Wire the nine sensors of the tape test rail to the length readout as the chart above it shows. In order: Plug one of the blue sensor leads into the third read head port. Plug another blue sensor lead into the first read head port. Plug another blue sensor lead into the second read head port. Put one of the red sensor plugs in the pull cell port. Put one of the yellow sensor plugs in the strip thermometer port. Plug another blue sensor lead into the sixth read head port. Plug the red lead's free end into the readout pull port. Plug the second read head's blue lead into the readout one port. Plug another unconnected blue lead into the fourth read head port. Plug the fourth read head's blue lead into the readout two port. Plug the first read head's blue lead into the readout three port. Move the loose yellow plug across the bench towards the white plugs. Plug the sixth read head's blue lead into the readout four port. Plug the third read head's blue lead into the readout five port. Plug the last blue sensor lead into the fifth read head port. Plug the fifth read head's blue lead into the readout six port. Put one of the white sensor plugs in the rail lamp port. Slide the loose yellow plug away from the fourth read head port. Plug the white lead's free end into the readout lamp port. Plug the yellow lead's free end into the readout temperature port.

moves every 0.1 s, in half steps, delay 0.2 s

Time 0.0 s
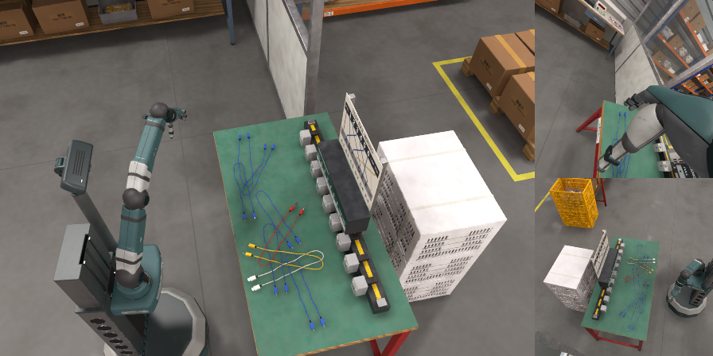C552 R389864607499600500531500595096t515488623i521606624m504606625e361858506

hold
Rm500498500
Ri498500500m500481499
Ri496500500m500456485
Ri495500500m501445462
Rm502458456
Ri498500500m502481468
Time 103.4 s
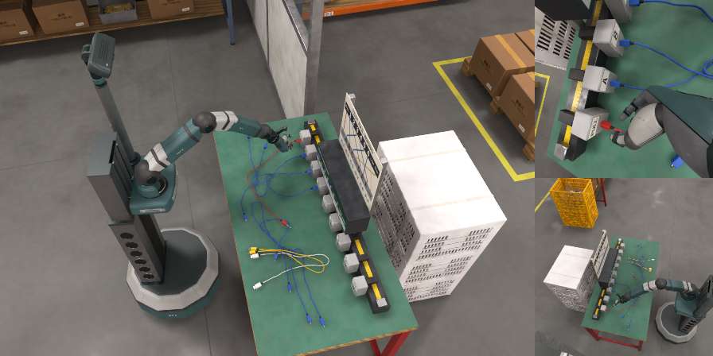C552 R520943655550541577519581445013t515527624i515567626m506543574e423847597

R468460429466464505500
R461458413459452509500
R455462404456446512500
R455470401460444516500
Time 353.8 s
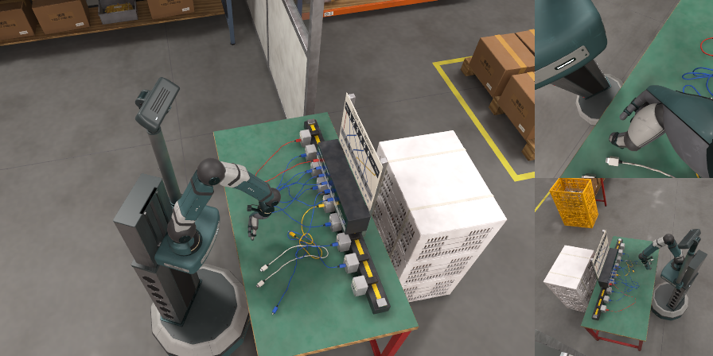C552 R470932507482568429460561568017t515524624i515569625m507544574e441813503

R497500506501490504500
R499500501500494503500
hold
R501500499500500500500
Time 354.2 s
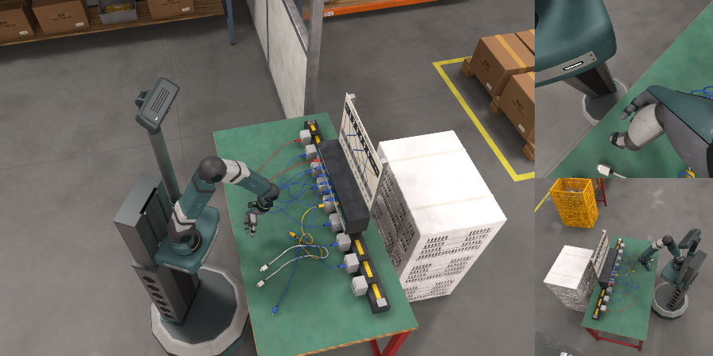C552 R469932509485568428453559565017t515524624i515569625m507544574e442813505

hold
hold
hold
B500500494
B500500482
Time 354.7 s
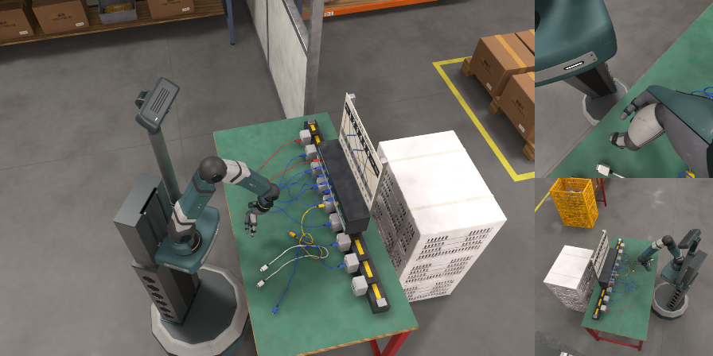C552 R469932509485568428453559566017t515524624i515569625m507544574e442813505

B500500469
B500500457
B500500446
B500500436
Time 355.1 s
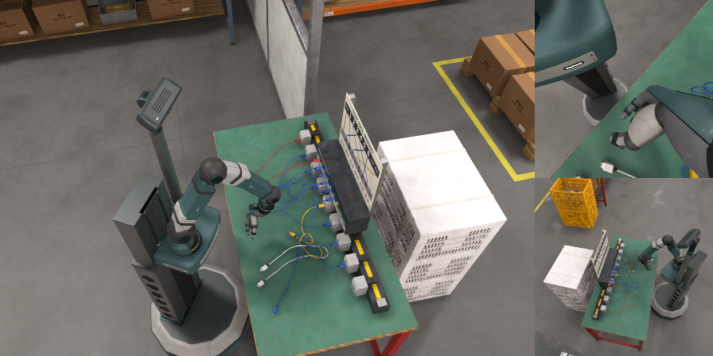C552 R470932502479568429458559569017t515524624i515569625m507544574e443813501

R500500497 B500500430
B500500425
B500500421
B500500421
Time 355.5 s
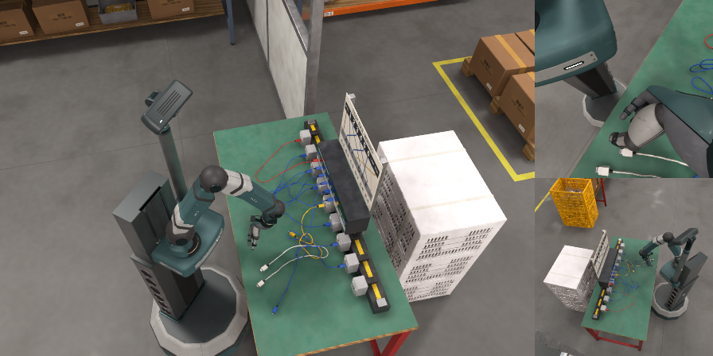C552 R471932486466568435473559576017t515524624i515569625m507544574e443813490

B500500421
B500500426
B500500431
B500500439
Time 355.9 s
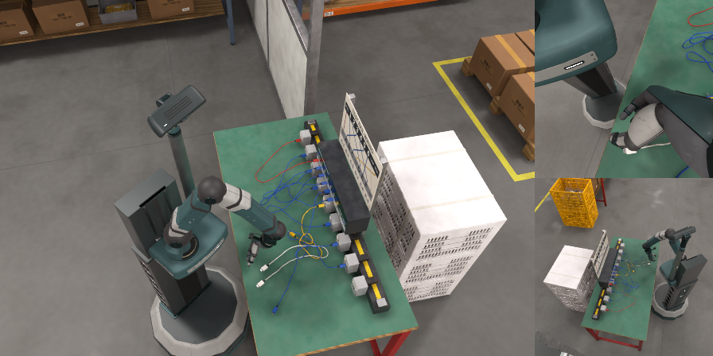C552 R467932467452568445491559580017t515524624i515569625m507544574e441813477

B500500448
B500500458
B500500471
B500500483
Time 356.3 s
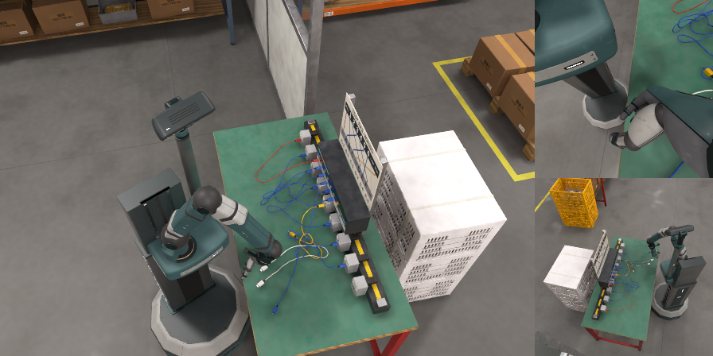C552 R462932455444568453504559581017t515524624i515569625m507544574e438813469

R500500503 B503500495
B513500500
B527500501
B542500501
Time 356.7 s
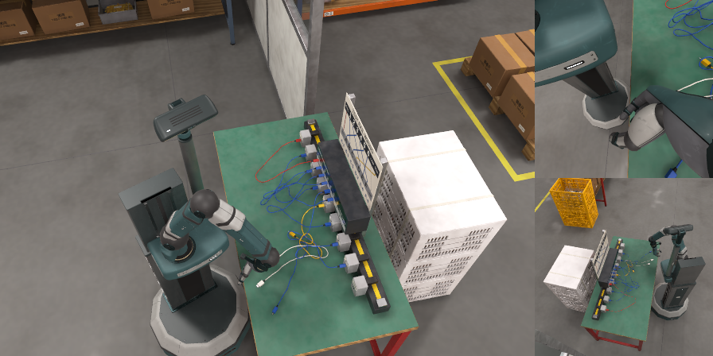C552 R462932452442568454506559580017t515524624i515569625m507544574e439813466

R503502494 B552500501
B558500501
B560500500
B557500500
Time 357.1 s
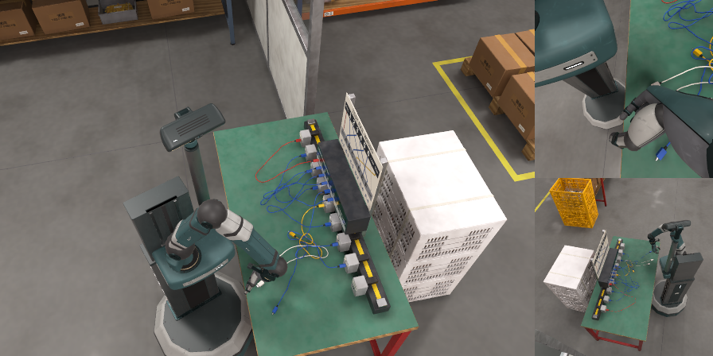C552 R473932435442568454506559580017t515524624i515569625m507544574e450813449

B549500500
B537500500
B523500500
hold
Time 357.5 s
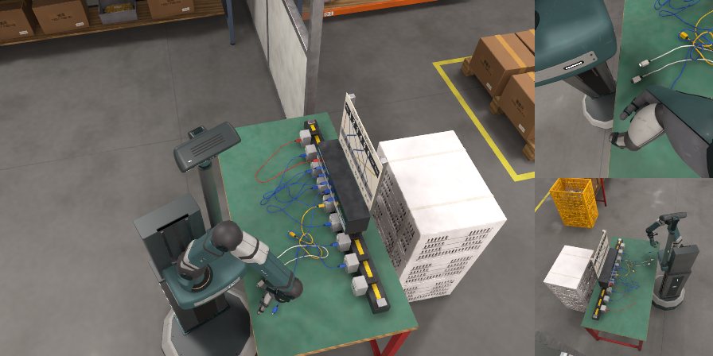C552 R484933417442568455506559581017t515524624i515569625m507544574e461813432

hold
hold
hold
hold
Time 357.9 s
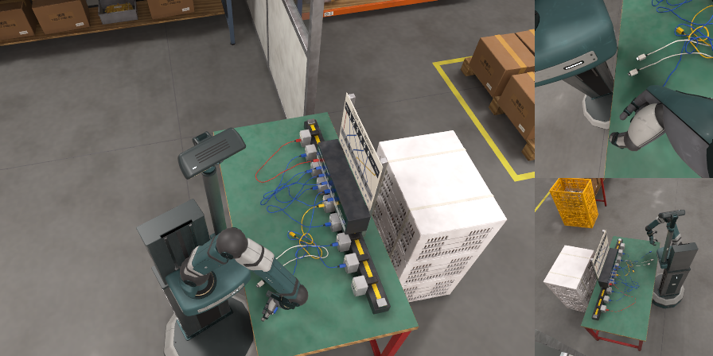C552 R485932415442568454506559580017t515524624i515569625m507544574e462813430

hold
R505502511506486503500
R514506523513470507500
R520510536520454512500
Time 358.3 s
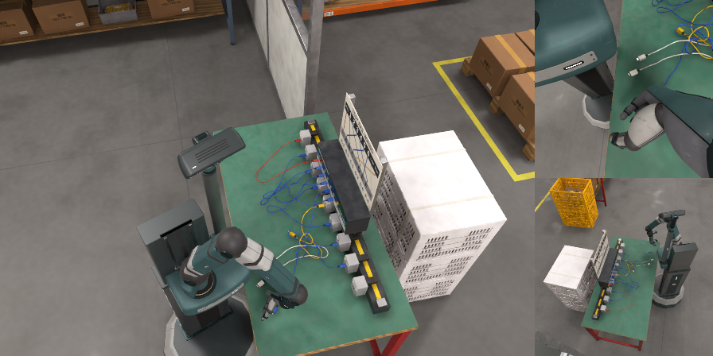C552 R486933416443568453503558581017t515524624i515569625m507544574e463814430

R525510543524446516500
R527512546528442518500
R530512546529440519500
R530512546531442520500
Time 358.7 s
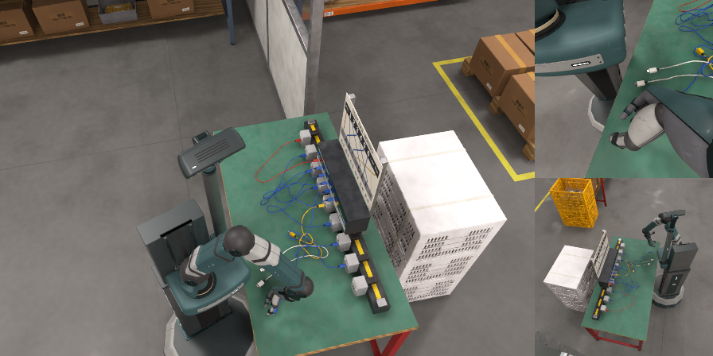C552 R490934423453570446471546584017t515524624i515569625m507544574e472819436

R529514547532444522500
R532520547533446523500
R532528547533450523500
R525544534525462517500
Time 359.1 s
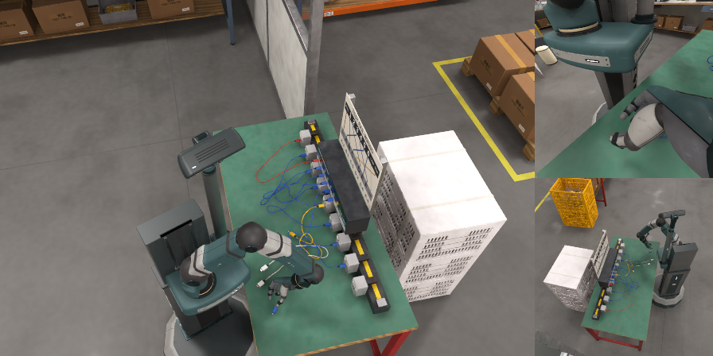C552 R497937434465576445432520571017t515524624i515569625m507544574e482827444

R514558520517478512500
R505554509508490506500
R501540501
R500522500
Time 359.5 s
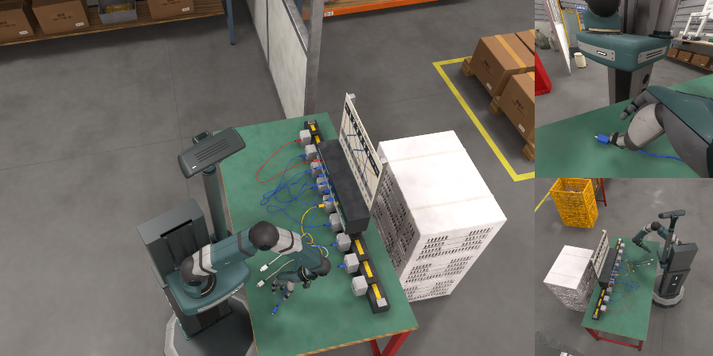C552 R501947441468580450416500554017t515524624i515569625m507544574e490838449

R499510499
hold
hold
hold
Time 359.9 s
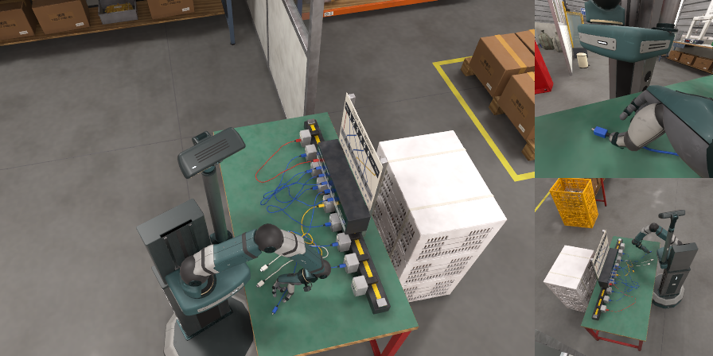C552 R501952441468581450416499554017t515524624i515569625m507544574e492840449

R496506490496506501500
R491512479493512504500
R484518469490518507500
R481524463489522508500
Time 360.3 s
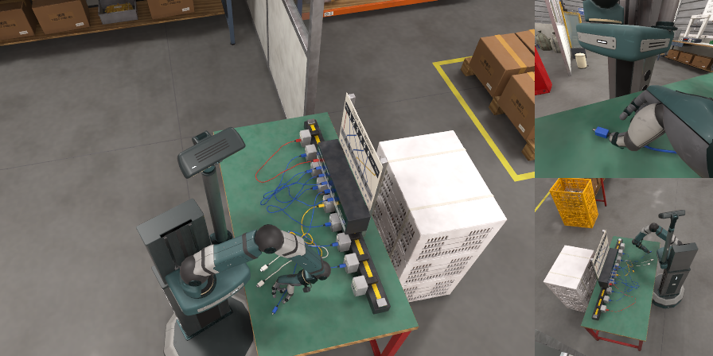C552 R500953439465579450418500557017t515524624i515569625m507544574e493841447

R484530471491518508500
R490532484494510506500
R496526496
R500520500
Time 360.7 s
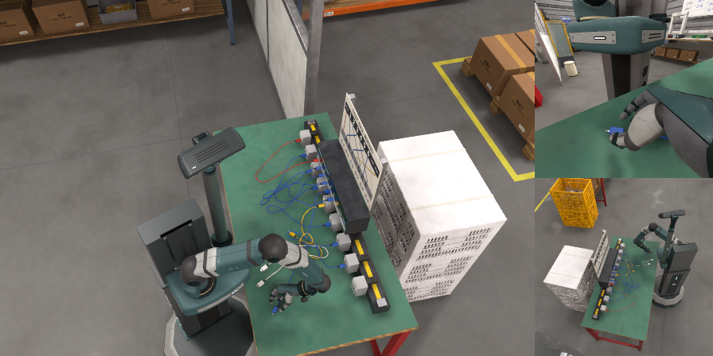C552 R497959433455573450426500567017t515524624i515569625m507544574e496847442

R500512500
R500508500
hold
hold
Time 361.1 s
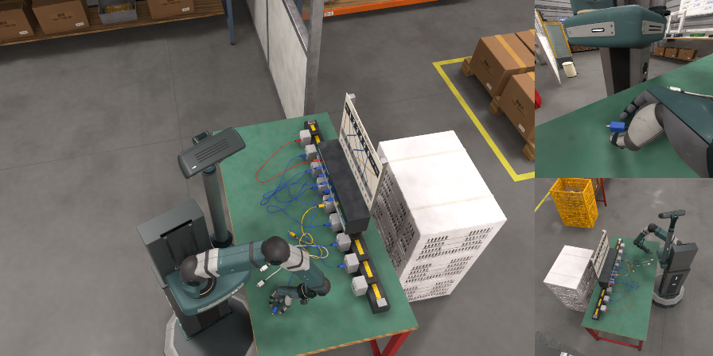C552 R497962433454573450426500567017t516524624i516569625m507544574e498850442

hold
Rt499505500i500496500
hold
Ri500496500
Rt499505500i500496500
Ri500496500
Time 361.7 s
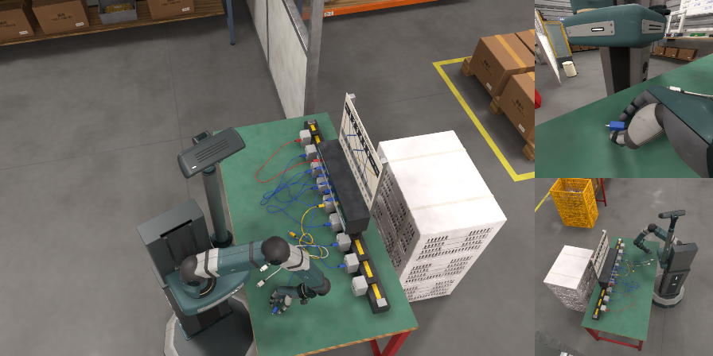C552 R497962433455573450426500567011t516528624i516566625m507544574e498850442

Rt499504500i500495500
Rt499505500i500495500
Rt498505500i500495500
Rt498505500i500495500
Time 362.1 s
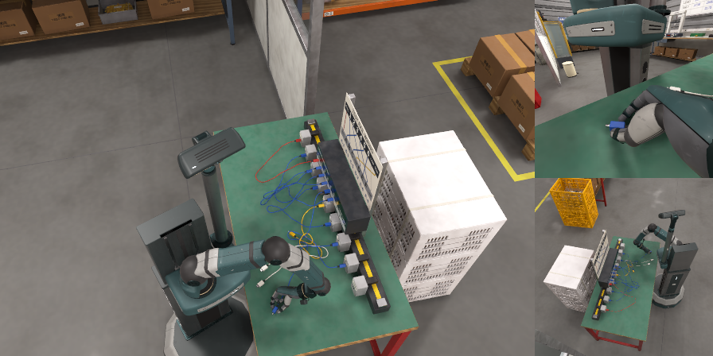C552 R497962433454573450426500567005t517533625i516561626m507544574e498850442

Rt499506498i501493498
Rt500519493i503482493m500500497
Rt502530486i505471485
Rt503533484i506470484m500500497
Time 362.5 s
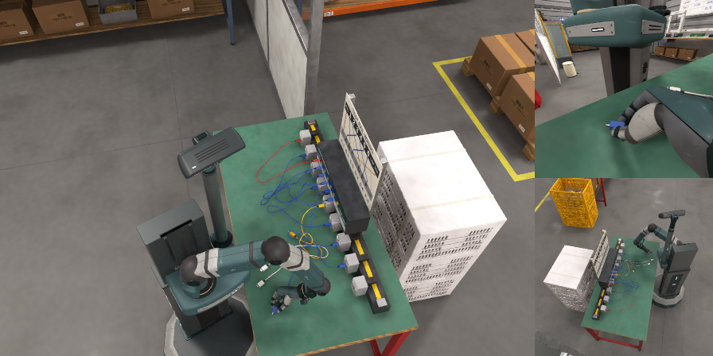C552 R497962432454573450426500567001t517535625i516558625m507544573e498850442

Rt503533484i506469483m500500497
Rt501526489i504475488m500500497
Rt500520492i503481492m500500497
Rt500519493i503482493m500500497
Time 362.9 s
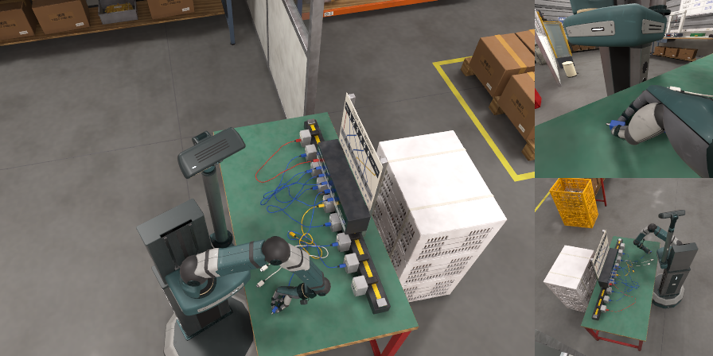C552 R497962433454573450426500567000t517535624i516558625m507544569e498850442

R500486500t500517494i503484494m500500497
R500458500t501521492i504480492m500500497
R503428509492504497500t501516494i503485494m500500497
R509408521478510491500m500500497
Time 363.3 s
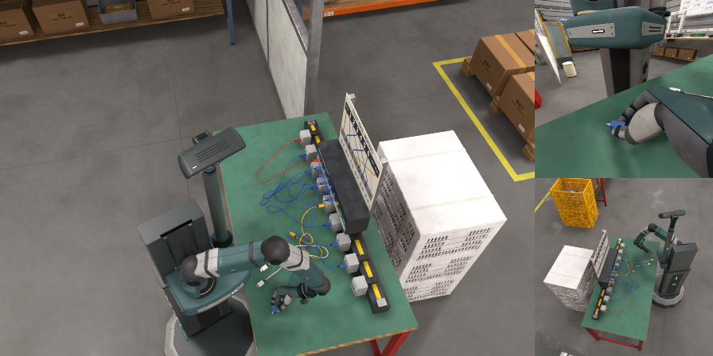C552 R497958433455573450426500567001t516535624i517558626m507544566e496847442

R516412537464518485500t502519493i500481492m500501498
R523434550451526478500t503522492i502478491
R527458554448534475500t503525490i503475489
R530474554448538472500t504528488i504472487
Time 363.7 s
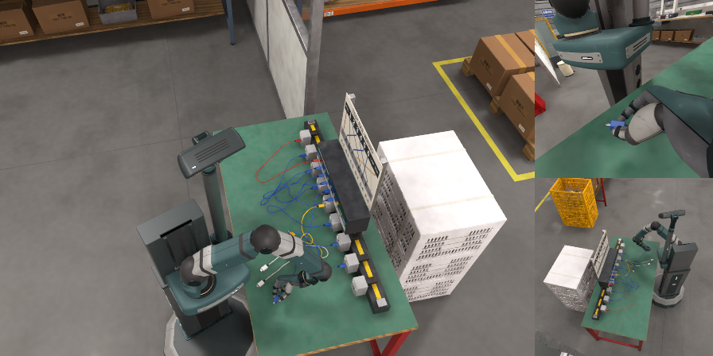C552 R501939441456563436438531572001t516536624i518559626m507545563e487834447

R529480553451542472500t504531486i504469484
R527484551455546471500t504532484i505468483
R530488549460548469500
R532490547462552470500t505532484
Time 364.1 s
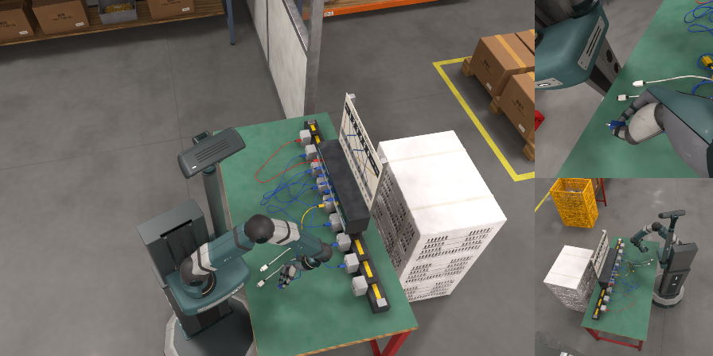C552 R506935451448551431467562571001t516536624i516558625m507545563e483830454

R530492546465554470500
R529492547470556468500
R527492546472558468500
R527492543475560468500
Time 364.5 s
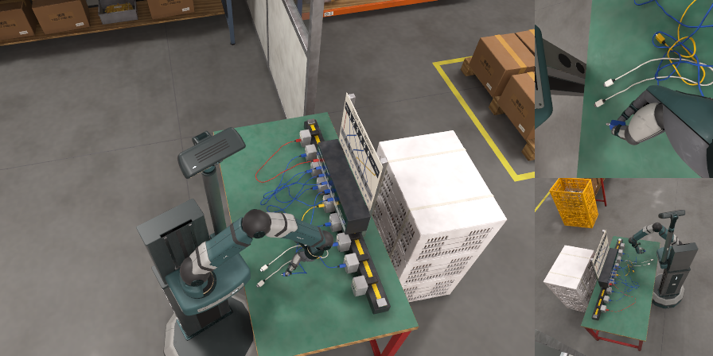C552 R512933464433549444514583555000t518536624i516558625m507545563e480828457

R529492542478560471500
R527492543481562471500
R526490544484564471500t502531485
R525490543486564471500
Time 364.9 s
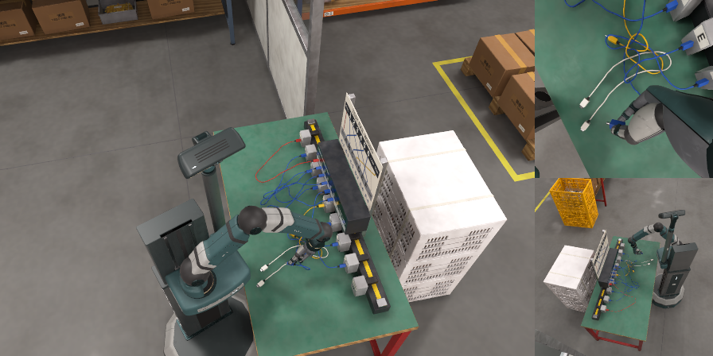C552 R517932475424557468551582527000t518536624i516558625m507545563e477825459

R525490543491564473500
R525490543493564473500
R523490544496566473500
R522490546499566476500
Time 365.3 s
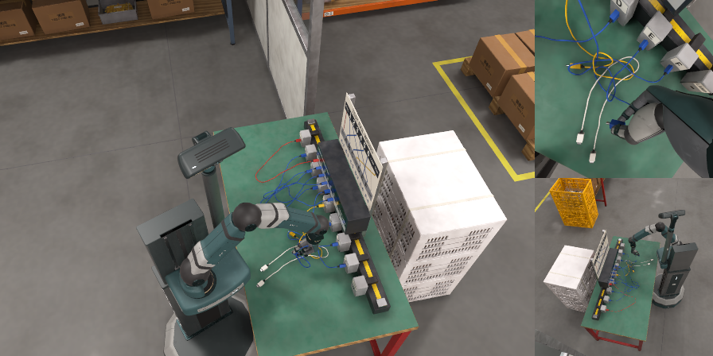C552 R522930484428569495569572497000t518536624i516558625m507545563e472821460

R522490546502568476500
R522492546506568477500
R520492547509566478500
R519492546512566480500
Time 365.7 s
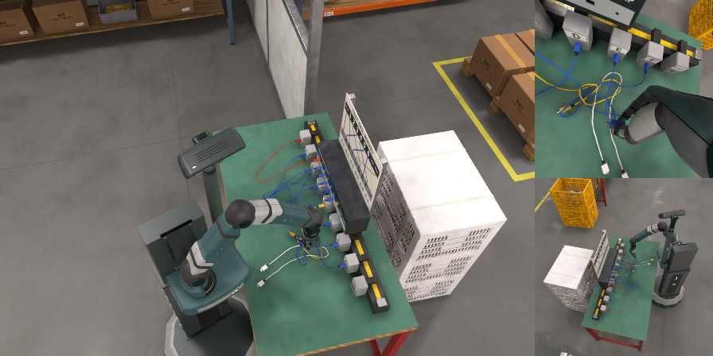C552 R528929497450580532569559459000t518536624i516558625m507545563e467818461

R519492548515568480500
R519494548519568482500
R519494551523566483500
R520494550526564486500t500528487i505470485m500500499
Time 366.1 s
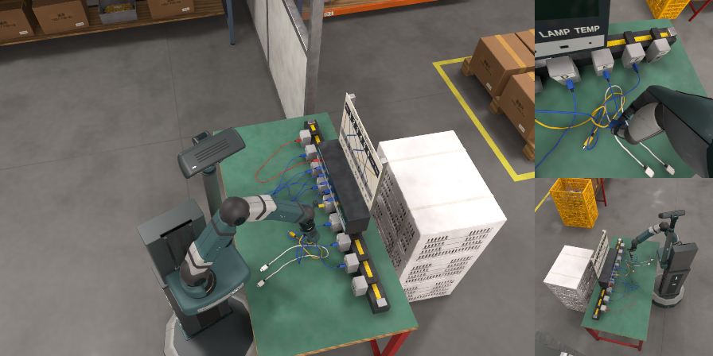C552 R533927508482579558551558436000t518536624i516558625m507545563e462816462

R519494551530564488500t499521492i504477490
R519494551531562489500t498514495i502484494m500501499
R520494553534562492500
R522494554537560495500
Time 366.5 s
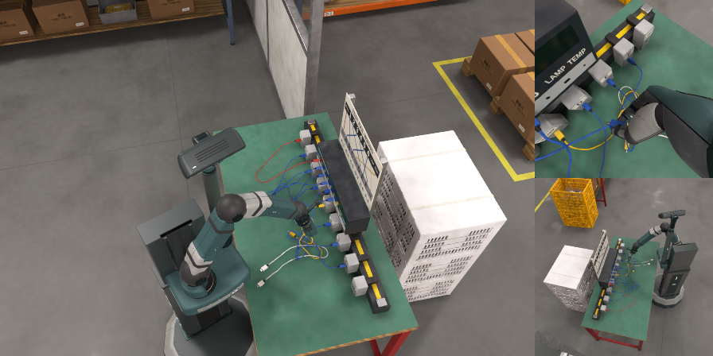C552 R538926518515567573528568432001t517535624i516558625m507545562e460815465

R531498553538556497500
R550504552535550499500
R557512542525538501500t501517494i503482493m500499501
R552514525513520499500t501520492i504479491
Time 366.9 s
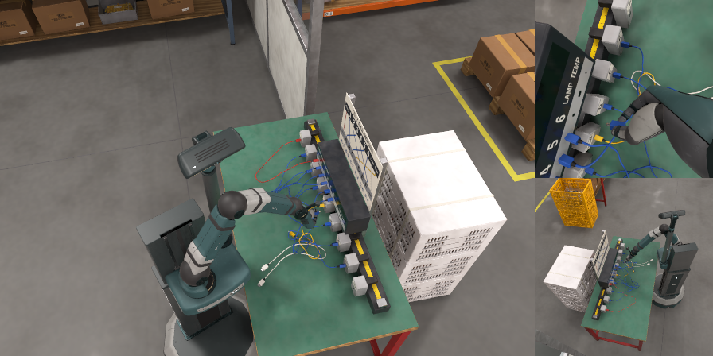C552 R548925531549545575502585447002t516535624i516558625m507546562e463819470

R537510509t502523491i505476490
R524504502t501522491i504478490
R513502502t501515495i503484494m500501499
R506502500
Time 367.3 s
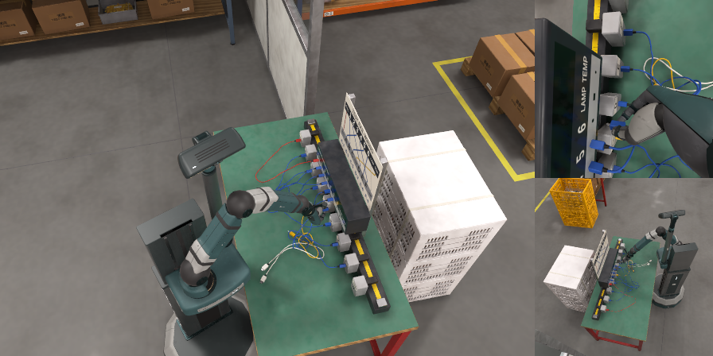C552 R555927534553542573500587450001t516535624i516558625m507545563e468823473

R503500500i502484494
hold
hold
hold
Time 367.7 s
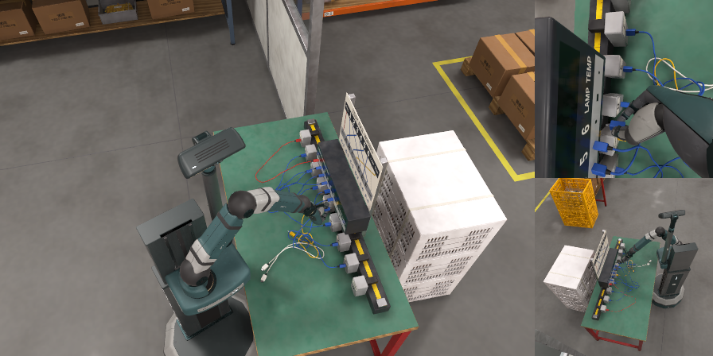C552 R556927534553543573500587450002t516535624i516558626m507546562e468824474

hold
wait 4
R507498502501506504500
R514496503501510507500
R517498503500506506500
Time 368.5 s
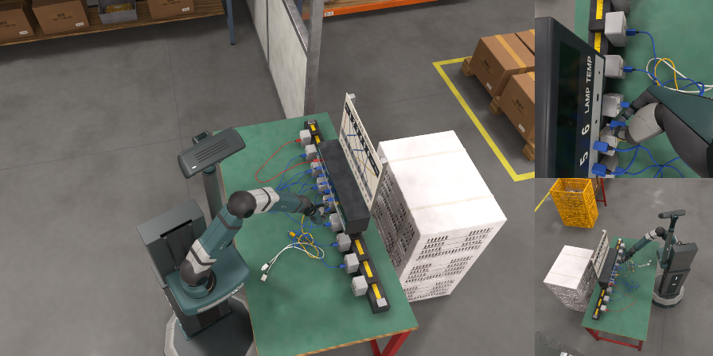C552 R556927534554543573498587450002t516535624i516558626m507546562e469824474

R518500502
R517500503
R516498502
R513498502
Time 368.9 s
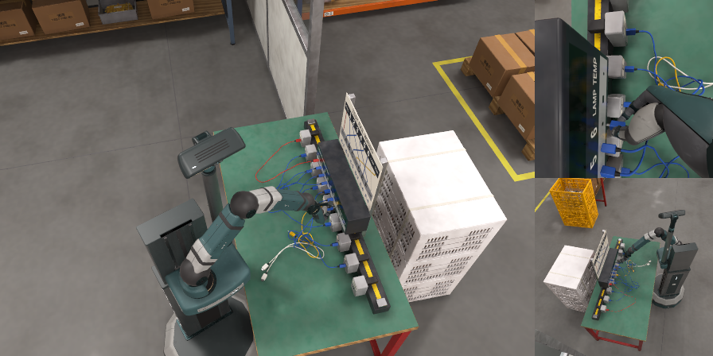C552 R560927535555544571495587450002t516535624i516558626m507546562e471826475

R510498502500500500500
Rt503517494i503483493m500499501
Rt503520492i503480491
Rt504523491i504476490
